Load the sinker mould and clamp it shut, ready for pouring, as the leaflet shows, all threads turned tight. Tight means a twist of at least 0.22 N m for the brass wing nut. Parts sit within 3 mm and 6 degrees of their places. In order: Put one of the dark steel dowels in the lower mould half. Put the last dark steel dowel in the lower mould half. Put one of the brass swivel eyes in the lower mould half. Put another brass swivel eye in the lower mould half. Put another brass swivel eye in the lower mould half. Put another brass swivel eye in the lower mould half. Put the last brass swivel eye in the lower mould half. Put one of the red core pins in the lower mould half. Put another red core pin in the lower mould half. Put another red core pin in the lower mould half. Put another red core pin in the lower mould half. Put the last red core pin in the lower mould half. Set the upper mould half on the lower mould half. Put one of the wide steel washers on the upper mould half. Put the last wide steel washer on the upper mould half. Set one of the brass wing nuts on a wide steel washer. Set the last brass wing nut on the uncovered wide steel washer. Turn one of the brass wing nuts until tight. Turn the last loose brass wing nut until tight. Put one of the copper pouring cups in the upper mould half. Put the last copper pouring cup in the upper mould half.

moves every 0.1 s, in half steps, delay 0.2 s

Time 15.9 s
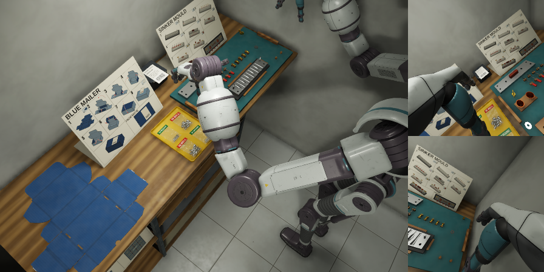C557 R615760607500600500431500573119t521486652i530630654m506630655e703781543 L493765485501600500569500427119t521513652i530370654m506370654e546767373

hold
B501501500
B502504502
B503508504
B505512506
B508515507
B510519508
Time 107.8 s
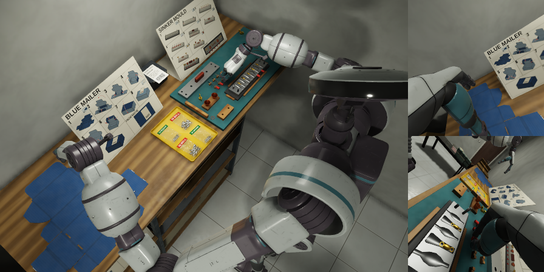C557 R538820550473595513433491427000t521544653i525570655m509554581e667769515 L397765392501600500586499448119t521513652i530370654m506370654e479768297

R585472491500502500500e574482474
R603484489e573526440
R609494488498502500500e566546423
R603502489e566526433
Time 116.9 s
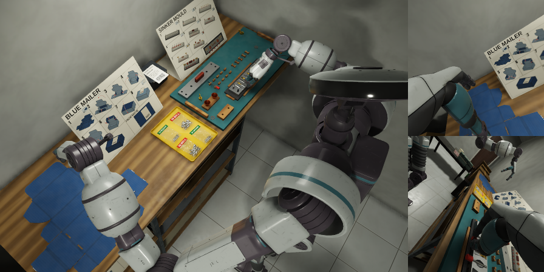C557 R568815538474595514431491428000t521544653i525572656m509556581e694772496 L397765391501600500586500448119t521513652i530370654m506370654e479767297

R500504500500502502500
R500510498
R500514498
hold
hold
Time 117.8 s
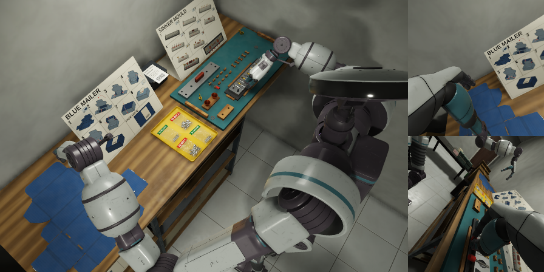C557 R568817537473595514430491429000t521544653i525572656m509556581e694773495 L397765391501600500586500448119t521513652i530370654m506370654e479767297

R500500502498500500500t501503499i500497499
Rt501500500i500499500
Rt500499500i500501500
hold
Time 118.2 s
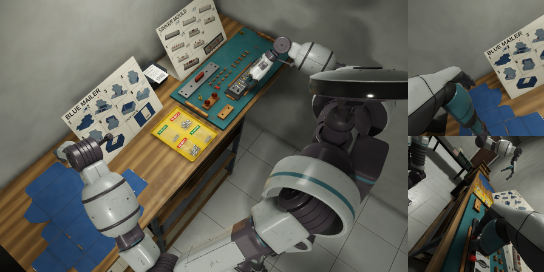C557 R568817537473595514430490429000t521544653i524572656m509556581e694773495 L397765391501600500586500448119t521513652i530370654m506370654e479767297

Rt500499500i500501500
R500498500t500499500i500502500
R500490500t500497500i500503500
R498476500
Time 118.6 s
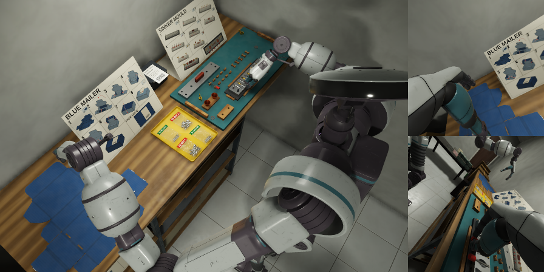C557 R568817538473595513430490429002t522542653i524573656m509556581e693773495 L397765391501600500586500448119t521513652i530370654m506370654e479767297

R492460500t500499500m500498504
R480450499m500500505
R454450498m500501506
R428460498500498500500m500499507
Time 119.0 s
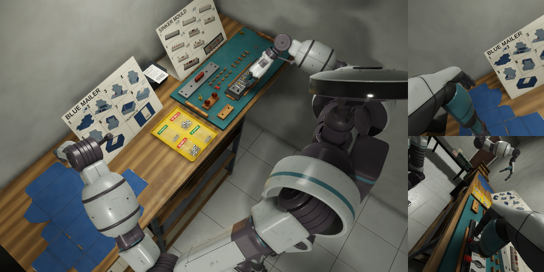C557 R568812538473595513430490429005t521540653i524576656m509555582e693771497 L397765391501600500586500448119t521513652i530370654m506370654e479767297

R408476501i499499499m500499506
R398492501500498500500m500499504
R396504498500498500500m500500502
R398516499
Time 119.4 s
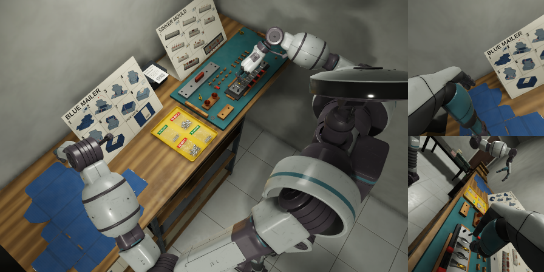C557 R554804537473595513431490428004t521540653i524576655m509554590e684769507 L397765391500600500586500448119t521513652i530370654m506370654e479767297

R416534497502498502500
R436550497
R464552498
R486544499500500502500
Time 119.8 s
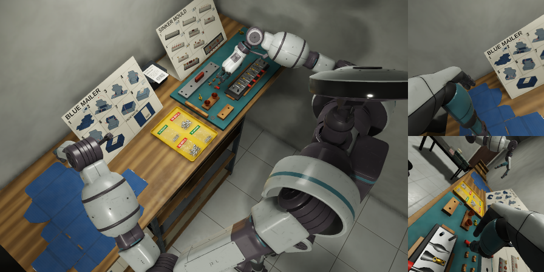C557 R533807537474596513432491427004t521540653i524575655m509554592e665773514 L397765391501600500586499448119t521513652i530370654m506370654e479767297

R498528498
R502514498
hold
R500502500
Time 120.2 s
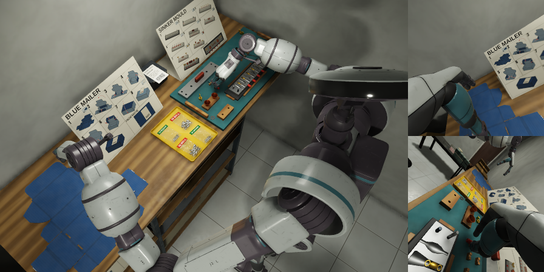C557 R528816537473596513432491427004t521540653i524575655m509554592e660777512 L397765392501600500586500448119t521513652i530370654m506370654e479767297

hold
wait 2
R500504500
R500510500502498500500
R500522500
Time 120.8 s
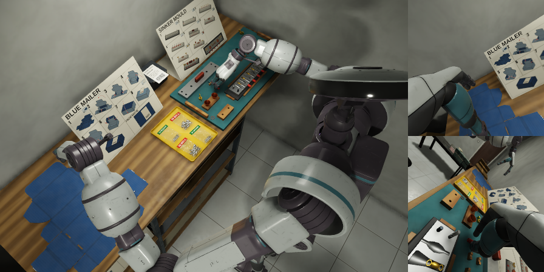C557 R528817537473595513432491427004t521540653i524575655m509554592e661778511 L397765391501600500586500448119t521513652i530370654m506370654e479767297

R500528500
R500520500
hold
R500500500
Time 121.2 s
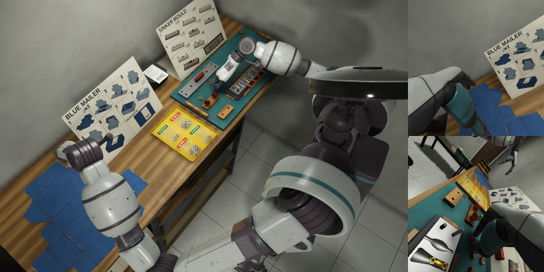C557 R528821537473595513433491426004t521540653i524575655m509554592e660779510 L397765391501600500586500448119t521513652i530370654m506370654e479767297

hold
Rt500503500i500499500
Rt500506500i501496500
hold
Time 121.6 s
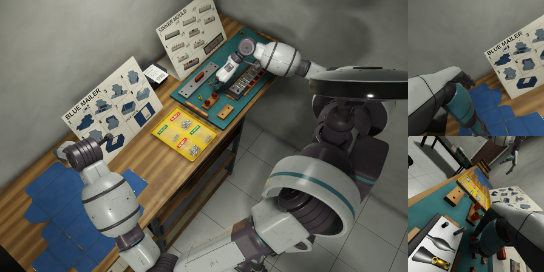C557 R528822537473595513433491426004t521540653i524575655m509554592e660779510 L397765391501600500586500448119t521513652i530370654m506370654e479767297

Rt500506500i501496500
Rt500504499i500497499
Rt501508497i501492497m500500497
Rt501511496i501489496m500499496
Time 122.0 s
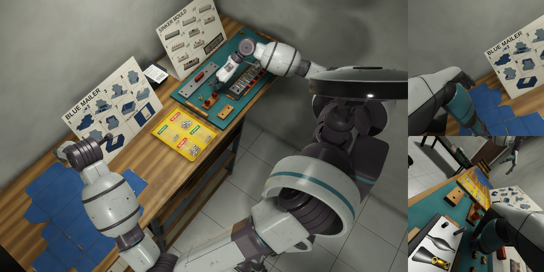C557 R528822537473595513433491426000t521545654i524573655m509554592e660779510 L397765391501600500586500448119t521513652i530370654m506370654e479767297

Rt501511496m500500496
Rt501512496i502489496m500500496
Rm500500496
Rm500500496
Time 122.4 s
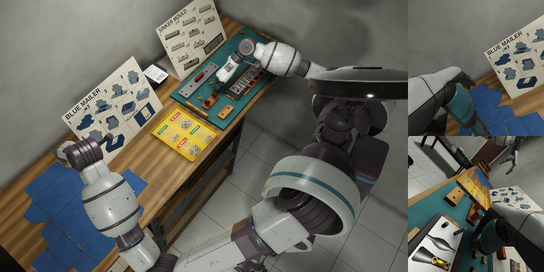C557 R528822537473595513433491426000t521546653i524572655m509554588e660779510 L397765391501600500586500448119t521513652i530370654m506370654e479767297

hold
R500490500m500500496
R500480500
R502464500
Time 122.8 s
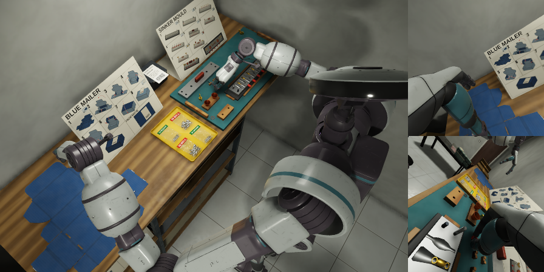C557 R528822537473595513433491426000t521546653i524572654m509554584e660779510 L397765391501600500586500448119t521513652i530370654m506370654e479767297

R510452499m500501498
R528440494
R549438489500502500500
R571450482m500501499e573468492
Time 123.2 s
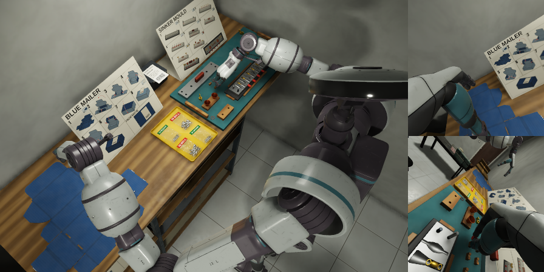C557 R530813537473595514433491426000t521546653i524572654m509555580e662776512 L397765391501600500586500448119t521513652i530370654m506370654e479767297

R589468479498502500500e587472477
R597490477498502500500e592480463
R593508479498502500500
R577530482
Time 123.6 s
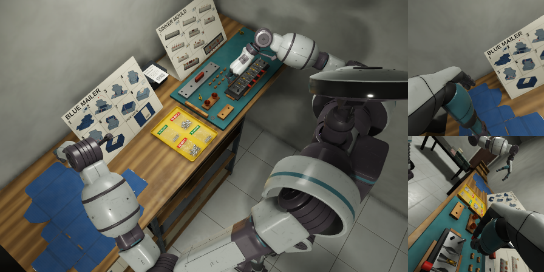C557 R546804533473595514432491428000t521546653i524572654m509556579e677769510 L397765391501600500586500448119t521513652i530370654m506370654e479767297

R557544487
R532548494
R512540499500502498500
R502526500
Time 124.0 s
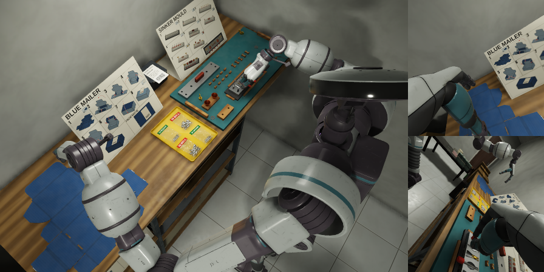C557 R561810529472595514431491428000t521546653i524572654m509556579e692769500 L397765391500600500586500448119t521513652i530370654m506370654e479768297

R502514500
hold
hold
hold
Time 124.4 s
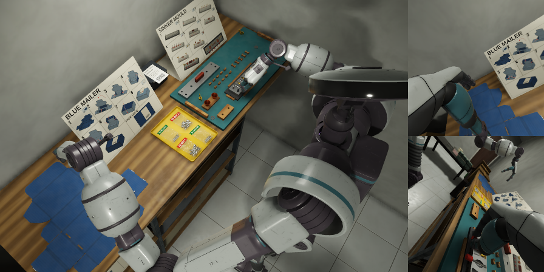C557 R562815529473595514430491429000t521546653i524572654m509556579e693771498 L397765391501600500586500448119t521513652i530370654m506370654e479768297

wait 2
R498502498
R498504498
R500510500
R500514500
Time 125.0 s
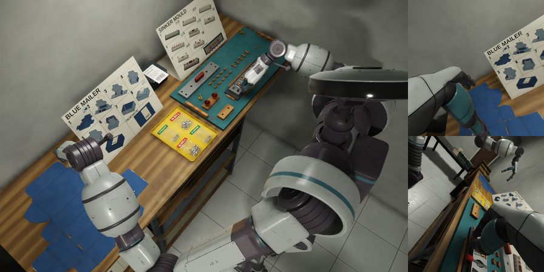C557 R562815529473595514430491429000t521546653i524572654m509556579e693771498 L397765391501600500586500448119t521513652i530370654m506370654e479768297

R500510500498500500500
hold
hold
hold
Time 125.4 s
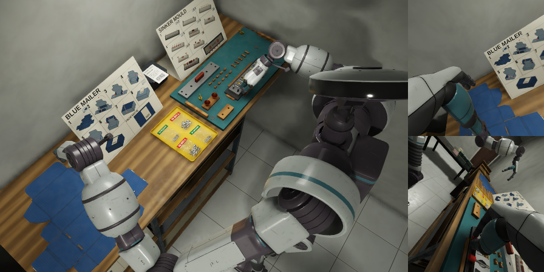C557 R562817529473595514430491429000t521546653i524572654m509556579e692772497 L397765391501600500586500448119t521513652i530370654m506370654e479768297

R500502500500500502500t501506499i501494499
Rt501500500i500499500
Rt500499500i500501500
R500500500500498500500
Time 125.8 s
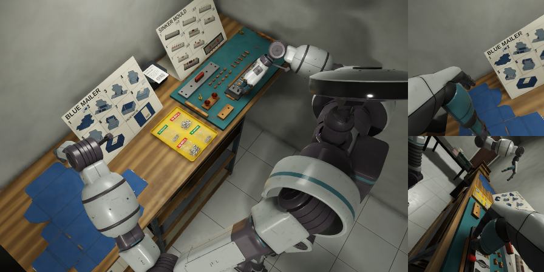C557 R562817529473595513431490429000t521545653i524572655m509556579e692772497 L397765391501600500586500448119t521513652i530370654m506370654e479768297

Rt500500499i500501500
R500498502t500499500
R500490500t500495500i499505500m500500501
R500480500500502498500t500493500i499506499m500500502
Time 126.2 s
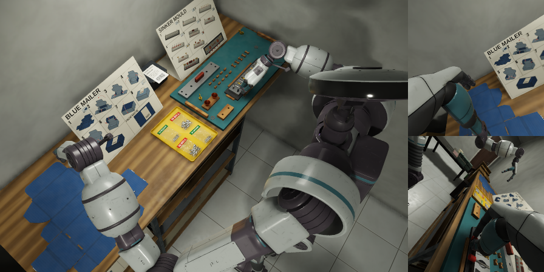C557 R562817529472595513431490428001t521544653i524574655m509556579e692772497 L397765391501600500586500448119t521513652i530370654m506370654e479768297

R500470500t500495500i499504500m500499508
R500466500i500501500m500499505
R500476500m500499508
Ri500499500m499500507
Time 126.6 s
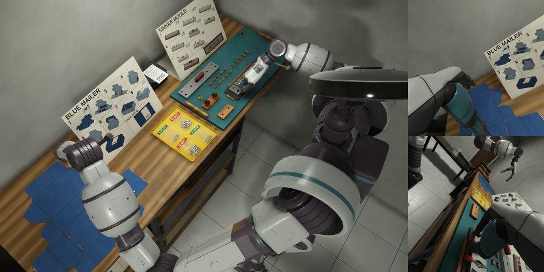C557 R562813529473595514430491429009t521538653i523579654m509555582e693771498 L397765391501600500586500448119t521513652i530370654m506370654e479767297

Rm499500506
hold
hold
Rt500495501i500508502m500500506
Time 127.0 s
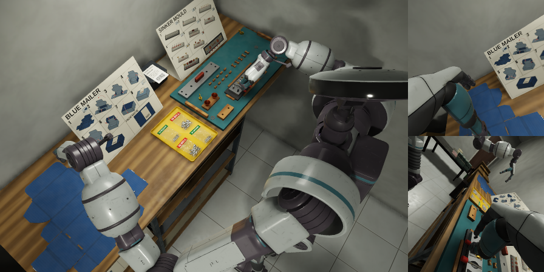C557 R562810529473595514431491429009t521537653i523579655m508554591e693770499 L397765391501600500586499448119t521513652i530370654m506370654e479768297

Rt500480503i499524503m499503524
Rt500464502i506536502m498529550
Rt501460498i507536498m499566552
Rt501469495i509526495m501562532
Rm503541510
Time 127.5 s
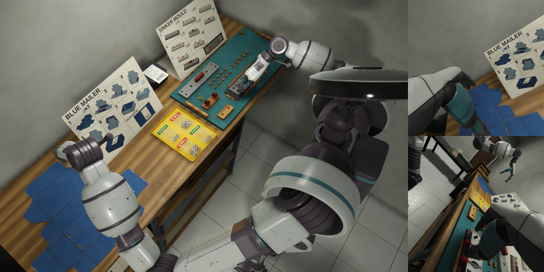C557 R562810529473595513431491429044t521517656i524604658m507560622e693770499 L397765391501600500586500448119t521513652i530370654m506370654e479768297

Rt500493498m502519500
hold
Ri501505498
hold
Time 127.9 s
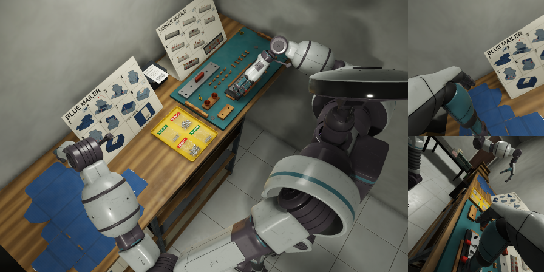C557 R562810529473595513431491429118t522487652i533624655m509625655e693770499 L397765391501600500586500448119t521513652i530370654m506370654e479768297

hold
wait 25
R482488507t500508501i501501499m500497500
R461478514500502500500t500511501i501498499m500493500
R439480521498520496500t500513501i500496499m500490500
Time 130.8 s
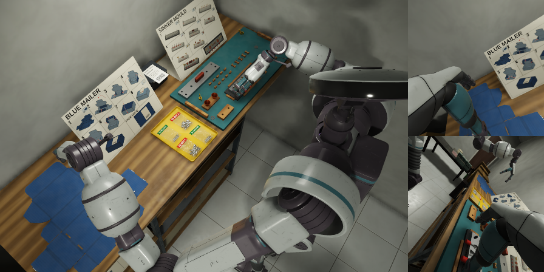C557 R562810529473595513430491429119t522487652i533624655m509630654e693770499 L397765391501600500586500448119t521513652i530370654m506370654e479768297

R429492524496538494500t500511501i500494499m500489501
R429496524494548494500t499511500i500492499m500490500
R435496521492550494500t499511500i500491500m500490500
R441496519492550496500t500511500i500490500m500490500
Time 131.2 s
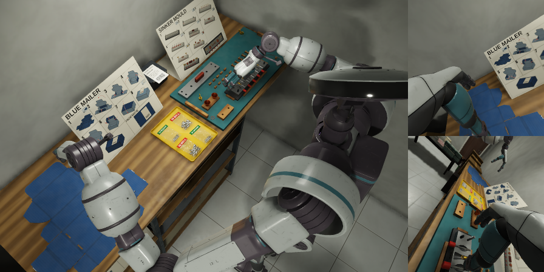C557 R549807534480597516418492443094t522502653i533617655m509617655e685769506 L397765392501600500586499448119t521513652i530370654m506370654e479767297

R443498519494550496500t500511500i500490500m500489500e450534499
R445498519494550496500t500510500i500489500m500489500
R445496519492550498500t500509500i500489500m500489500
R449500517492552498500t500508500i500489500m500489500
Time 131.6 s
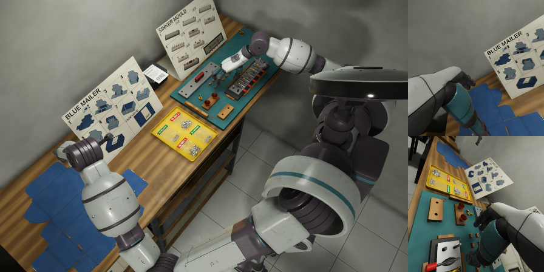C557 R536807538491598515403494477067t521516653i533604655m509604654e674773509 L397765391500600500586500448119t521513652i530370654m506370654e479767297

R447500517492552500500t500508500i500490500m500489500
R447498519492550500500t500508500m500489500
R445498521490550499500t500502500i500494500m500495500
R441498523490550499500t500503500i500495500m500497500
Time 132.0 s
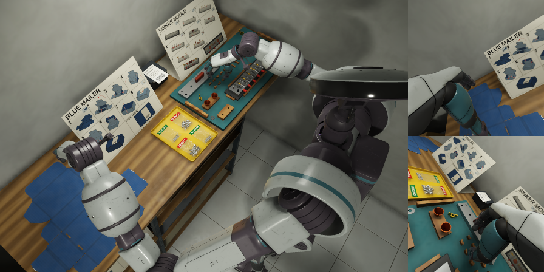C557 R525806542497599510401496515043t521527653i533590655m509589654e660782508 L397765391500600500586499448119t521513652i530370654m506370654e479767297

R437500525492550502500t500500499i500498500
R433502524494544502500t501505499i500498499m500497499
R433504524496536502500t500502500i500499500m500499500
R449512517498520502500t500502500i500498500m500499500
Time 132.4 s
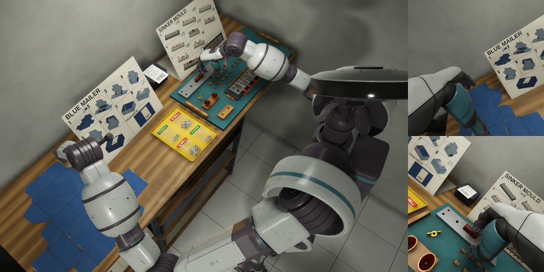C557 R513806547499600502413498550035t521530653i533585655m509585654e642789505 L397765391500600500586499448119t521513652i530370654m506370654e479767297

R471518510500508500500t500505499i500496499m500497499
R490516503502502500500t500499500i500499500m501500500
R496508502t500498501i500502501m500501501
Ri500502501m500502501
